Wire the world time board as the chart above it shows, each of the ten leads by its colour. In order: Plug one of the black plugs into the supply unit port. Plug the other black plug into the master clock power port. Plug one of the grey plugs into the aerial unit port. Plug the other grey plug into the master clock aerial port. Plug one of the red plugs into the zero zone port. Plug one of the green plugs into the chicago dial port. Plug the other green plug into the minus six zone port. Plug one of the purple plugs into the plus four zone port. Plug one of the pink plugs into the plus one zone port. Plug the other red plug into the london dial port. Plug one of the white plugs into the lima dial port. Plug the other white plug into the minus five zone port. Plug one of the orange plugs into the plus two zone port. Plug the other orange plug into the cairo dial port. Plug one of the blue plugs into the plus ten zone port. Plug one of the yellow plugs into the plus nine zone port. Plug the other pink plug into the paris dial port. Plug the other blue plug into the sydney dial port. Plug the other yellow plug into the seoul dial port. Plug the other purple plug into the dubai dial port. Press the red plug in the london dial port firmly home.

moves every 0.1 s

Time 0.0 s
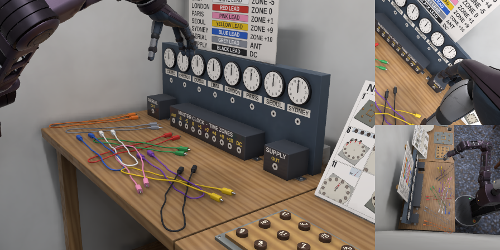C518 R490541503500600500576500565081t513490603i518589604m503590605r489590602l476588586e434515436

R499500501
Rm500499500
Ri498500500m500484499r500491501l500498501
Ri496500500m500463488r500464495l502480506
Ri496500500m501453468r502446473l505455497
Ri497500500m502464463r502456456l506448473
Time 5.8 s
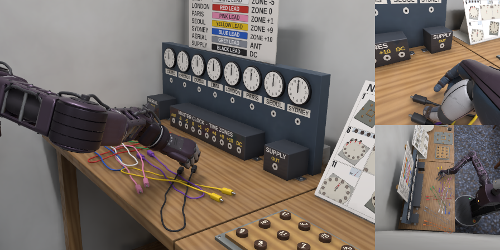C518 R501613520514578561597500478017t513519605i513560605m505537562r492534556l482533550e452562437

R504504506500499500500t500507499i500495499
R509509513500498500500t500502500i500499500
R511513516500498500500t501508498i501493498m500500499r500500499
R509515513500498500500t500499500i500501500m500499500r499500500
R505516508t500506499i500495499r500500499
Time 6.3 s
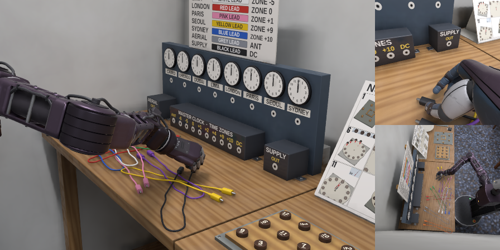C518 R505618526512578562598500481007t513526604i514554604m505537562r492534555l482533550e456565442

R501514503501499500500t501512497i501489497m500500498r500500498l500500498
R499509501t501518494i502483494m500500497l501500498
R499504500500500500500t499493502i499505502m500501501r500500501l501500500
Rt499489502i499509503m500500502l500500501
Rt499488502i499510502
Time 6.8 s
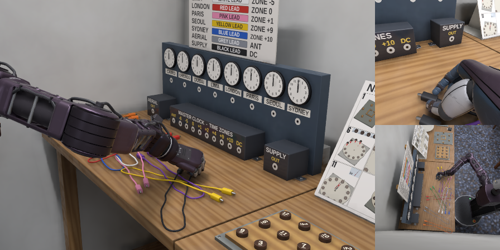C518 R505622526511578562598500481007t513526604i513554605m505537562r492534555l482533549e456567443

Rt499494501i499504501l500500501
Rt500506500i500494500
R499499501i500494500
R500500502t500508499i501492499
Rt500506500i501493500
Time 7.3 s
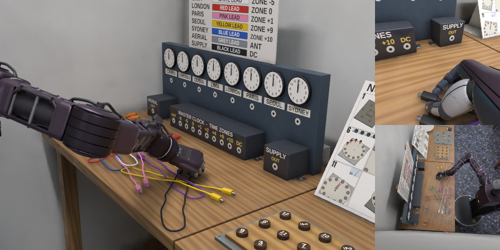C518 R505622527512578562598500481004t513527605i513552606m505536562r492534556l482533550e456567443

R500500502
Rt500502499i500497499
Rt500507497i501492496m500500499r500500498l500500499
Rt501511496i502489495m500500497l500500498
Rt500508497i501493497r500500497l501500498
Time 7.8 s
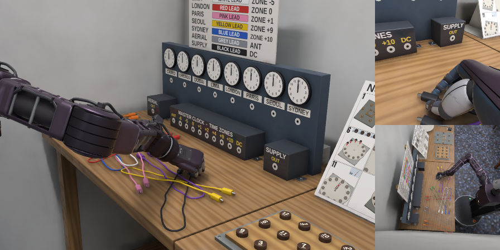C518 R505622527511578562598500481002t513528604i513549605m505537562r492534555l482533550e457567444

R499499501t500506498i500496498m500500497l501500498
R500492506t501507498i501494498m500500497r500500498l501500498
R500481513500501500500r500500498l500500498
R503471523500506500500t501507498m500500497r500500498l500500498
R507467530500512500500i501493498r500500498l500500498
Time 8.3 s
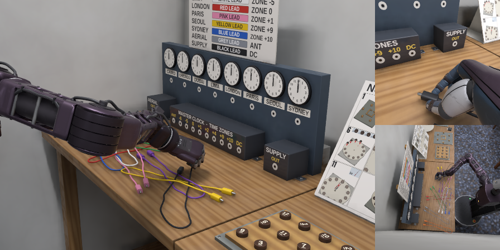C518 R506616532513578562598500478002t513529604i513550605m505537557r492534551l482533546e459567447

R517471516500517500500m500500497r500500498
R527480490500519500500t501508497i501491497r500501498l500501498
R532488468499519500500t501509497m500500498e499493496
R533493459500519499500t501507498i501493498m500501498r500501499e497492492
R532496457500519499500m500501499r500501499l500501499
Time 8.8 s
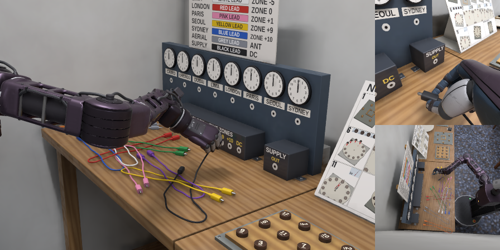C518 R520606525532578554586501449002t513529604i513550605m505537553r492534549l482534544e461565451

R532499458500518500500
R533504462499518500500t500507498
R536511468499519500500r500501499
R534519485499518500500t500509497i501490497
R529525505500516499500t501511497i502489496
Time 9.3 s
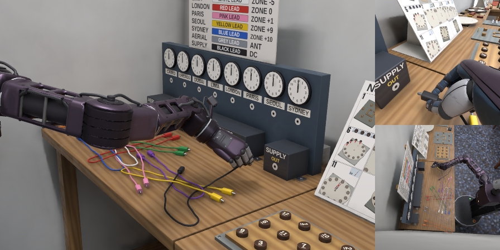C518 R539610508547578541565501424002t513529604i513550605m505538553r492536547l482535543e463567454

R524523516500512499500t501513496i502487495
R520516517499507499500t502515495i503485494
R513507512t502517493i503484493
hold
R500499502500500500500t501513495i501487495
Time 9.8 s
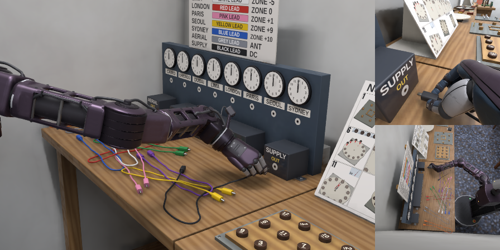C518 R548618513552578535556500417001t513529604i514549605m505538553r492536547l482535543e467572469

Rt501507498i501492498m500500499
Rt500506498i501493498
hold
Rm500500501
Rt501507498
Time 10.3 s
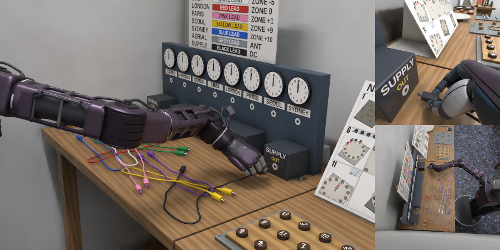C518 R548618514552578535556500417002t513529604i513550605m506538552r492536547l482535543e467572469

hold
hold
R502499503500501500500
R505499506499502501500t501506499i501494498e503497513
R507498507499502502500r500500501
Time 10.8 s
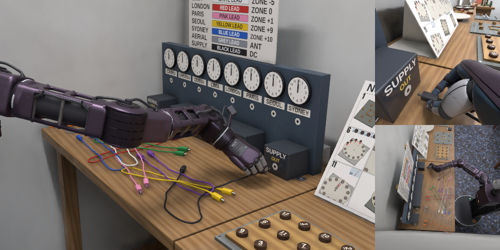C518 R549618515552579534555500416003t513528604i513550605m506538553r492536547l482535543e467572472

R507497507499502502500i501495498m500500501l500500501
R506498506499501501500
R504499505t501505498
R503499504m500500501
R502499504r500500501
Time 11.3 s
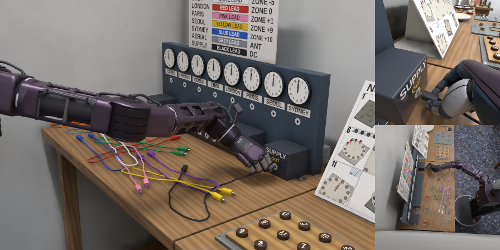C518 R552618517551580532553500415003t513528604i513550605m506538554r492536548l481535544e468572478

R501499503
Rt501506498i501494498
Rt501508498i501492498r499500499
Rt501509498i501491498m500500499l501500499
Rt502510497i502490497r500500498
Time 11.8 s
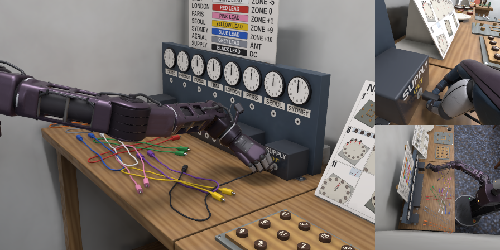C518 R553617518551580532553500415002t513529604i513550605m506538554r491536548l482535544e468572479

R500499502t502516494i503483493r500500499
R501499503t503522491i504477489
R503499504m500500499
R503500505t504522490i505477489
R502500505r500501499
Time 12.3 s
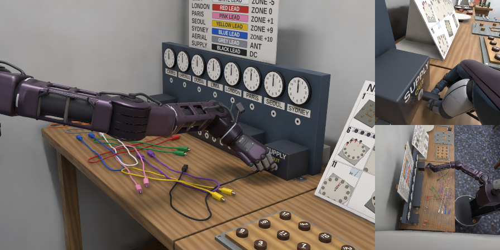C518 R553617518551580532553500415001t512530604i514550605m506538553r491536548l482535543e469572480

R502500505
hold
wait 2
R501500504
hold
R501500505
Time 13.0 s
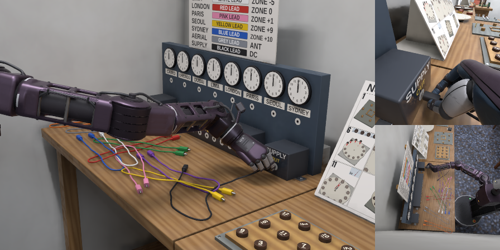C518 R554617518551580531553500415001t511530603i513550605m506538553r492536547l482535543e469572481

R502500506
R503500508
R504500509
R504500509t507521491
hold
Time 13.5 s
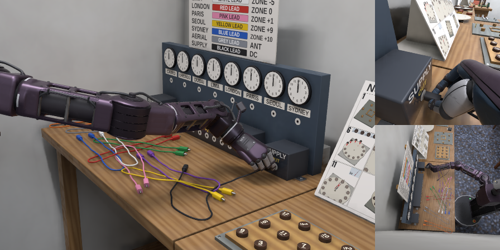C518 R554617519551580531552500415000t510531603i513550605m506538553r492536547l482535543e469572482

R503501507
hold
hold
R500499503t503511497i502487496
R498499500t500499500i500499500
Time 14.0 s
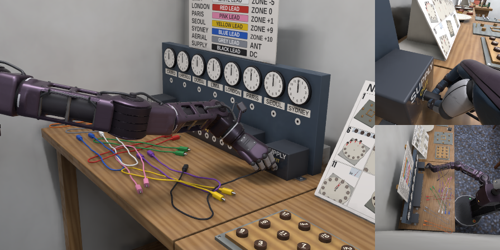C518 R555617519551580531553500415001t512531603i513551605m506538553r492536547l482535543e469572482

R498498500500500500500t500498500i500502500
R498496500t500496500i500504500
R495488500t501491500i500508499m500500502r500500501l500500501
R490479497500498500500i500508499m500498503r500500503l501498502
R484470492500491500500t501493501i500505500m500498506r500499503l500498504
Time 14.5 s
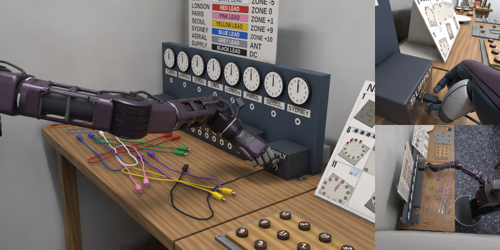C518 R553613519551580532554500416013t512523604i513559605m506537554r492536548l482534544e469570478

R480466487500485500500i500501500m500499506r500498506l500499503
R479466485500482500500m500500505r500499503l500500502
R480470486500483500500m500501504r500500503l500500501
R487482492500490500500r500500502l500500501
R494493497500496500500l500500501
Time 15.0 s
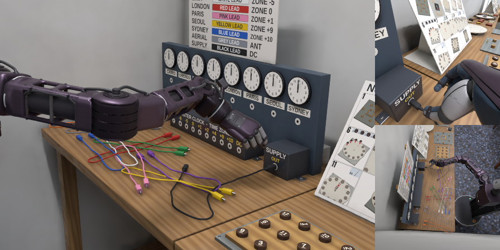C518 R544599513542580543572499431016t512519605i513560605m506536562r492535553l482533547e465564458

R499499501l500500501
Rr500499501l500500501
Rl500500501
Rl500500501
Rl501500501
R499499500
hold
Rl500500501
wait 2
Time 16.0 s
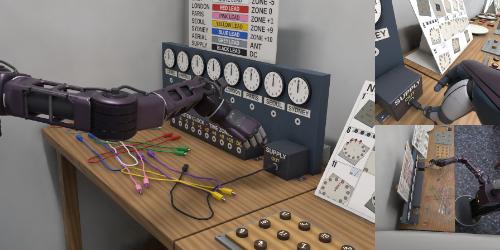C518 R544598513541580543573500432016t512519605i513560605m506536562r492534555l482533550e464564458

R499499500 B500502495
B500506482
B500512464
B500517449
B500520441
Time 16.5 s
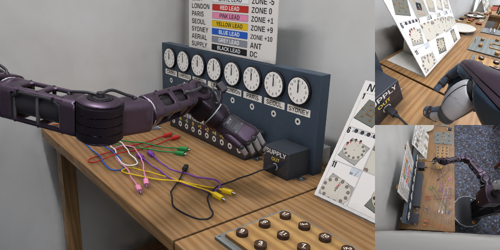C518 R541599497545580539566500425016t512519605i513560605m506536562r492534555l482533550e456564451

B500520441
B500517447
B500513460
B500507479
hold
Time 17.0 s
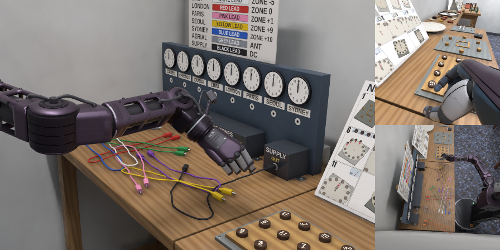C518 R531598473551580531553500415016t512519605i513560605m506536562r492534555l482533550e440564440

hold
hold
hold
hold
R498500503500499500500
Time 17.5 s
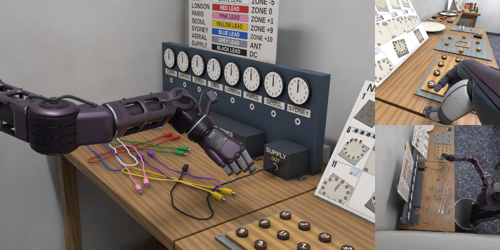C518 R531598473551580531553499415016t512519605i513560605m506536562r492534555l482533550e441564441

R495502513499494499500
R488505531498486497500e498498497
R477510550497478496500e497498496
R463516563498471496500e496496494
R448522568500467498500e494497492
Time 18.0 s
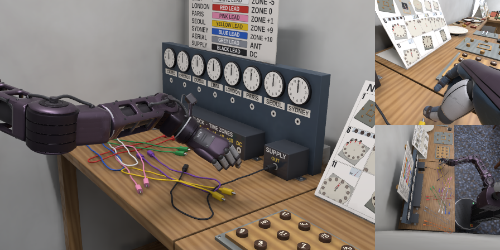C518 R523603491544579542574494433016t512519605i513560605m506536562r492534555l482533550e440563439

R436525567502466501500e494496492
R432523557503469504500e494499493
R440517542503475504500e495498494
R458511526503483504500
R479505512
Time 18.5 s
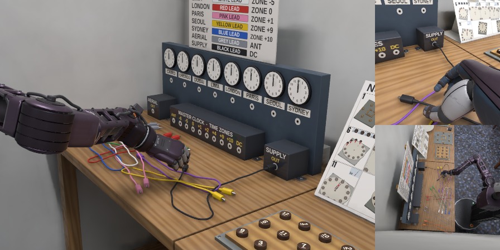C518 R493613517517578560597499474016t512519605i513560605m506536562r492534555l482533550e437562436

hold
R499500501500499500500
hold
hold
R508503512500499500500t500502500
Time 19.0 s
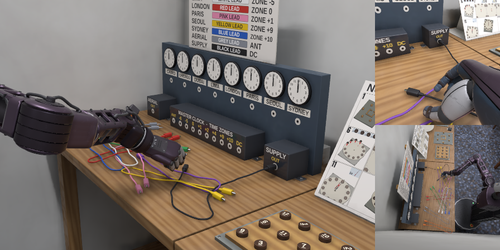C518 R491613518515578561597500477016t512519605i513560605m506536562r492534555l482533550e437562436

R516507522500497500500t501508498i501493499m500500499r500500499l500500499
R519512526500496500500t500502500i500497500m499500500r500500501l501500500
R516514522500497500500t501508498i501493499m500500499r500500499l500500499
R509515513500498500500t499498501i499502501m500500501r500500501l500500501
R503514506t500507498i500493498m500500499r500500499l500500499
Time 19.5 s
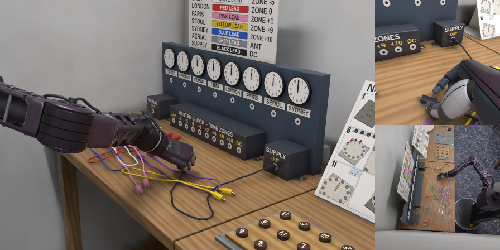C518 R499618528511578562598500481007t513525604i514555605m505536562r492534555l482533550e444566446

R500509501t499496501i499502501m500500501r500500501l500500501
hold
R499500501
hold
hold
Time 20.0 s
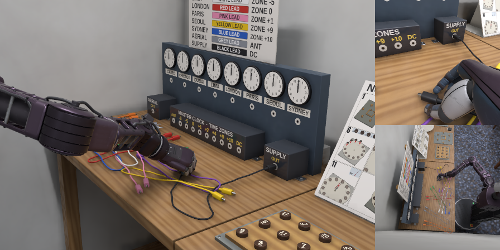C518 R499622528511578562598500482011t512522604i513556606m506536562r492534556l482533551e445567447

Rt500505500i500494500
R499500501
R499500502t501505500i501493500
R500500502t500505500i501493500
Ri501493500
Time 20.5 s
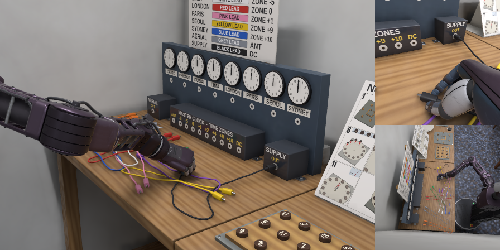C518 R499622529511578562598500482003t512527605i513550607m505536563r492534556l482533551e445567447

Rt501503499i501495498r500500499l500500499
Rt501508497i502490496m500500498r500500498l500500498
Rt501514495i502487494m500500497r500500497l501500498
Rl501500498
R499493504500501500500t502518494i503484493m500500497r500500498l501500498e502495502
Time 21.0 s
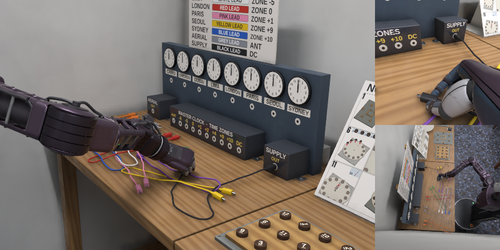C518 R499622529511578562598500482002t512527604i513548605m506536560r492534553l482533548e445567447

R500482511500502500500t502518493m500500497r500500498e505490506
R502473520500508502500t503519493i502482492r500500498l500500498e511488517
R504470529501517504500m500500497r500500498l500500498e517489531
R512471526501524505500t507517494i498481491r500500498
R525476513502527505500
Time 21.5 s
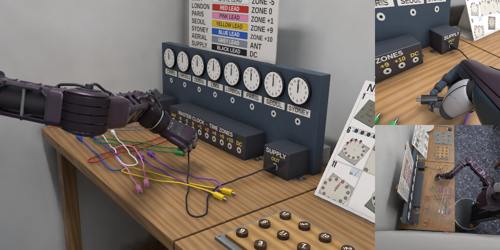C518 R504609539523578559590506457001t510529604i515548606m506537556r492533550l482533545e451562458

R534487501502527505500t509518494i501482492m500500498r500500498l500501498
R538503495503527505500
R536516499503527504500
R531525508504526503500t504519493m500501499r500501499l500501499
R525524515503520502500e505512548
